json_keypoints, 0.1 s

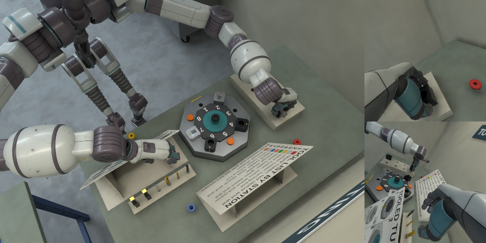R 717 -157 291, 1 0 -100, 64 77 0, 46, tips 21 25 153, 34 91 155, 9 91 155. L 884 418 110, 1 2 -100, -22 -97 -2, 44, tips 21 -25 153, 34 -90 155, 9 -90 155. Base. Camera 1031 -276 1164, -37 28 -89, 71 70 -7
{"right": {"points": [716.2, -156.7, 410.7, 695.8, -181.8, 290.6, 738.1, -131.3, 290.9], "thumb": [20.8, 24.9, 153.0], "index": [34.0, 91.1, 155.0], "middle": [9.4, 91.1, 154.7]}, "left": {"points": [883.0, 416.0, 229.9, 876.6, 386.6, 109.3, 891.0, 449.4, 110.4], "thumb": [21.3, -25.0, 153.1], "index": [33.6, -89.6, 154.8], "middle": [9.1, -89.9, 154.6]}, "base": [0.0, 0.0, 0.000]}

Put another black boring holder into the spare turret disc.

{"right": {"points": [715.0, -157.3, 411.2, 694.6, -182.3, 291.0, 737.0, -131.8, 291.4], "thumb": [21.0, 24.5, 153.3], "index": [33.9, 91.6, 155.2]}, "left": {"points": [880.2, 414.5, 261.9, 874.9, 392.5, 141.4, 887.2, 440.4, 142.3], "thumb": [23.3, -46.5, 148.2], "index": [32.5, -77.8, 152.5], "middle": [8.1, -79.2, 151.4]}, "base": [0.0, -0.1, 0.000]}
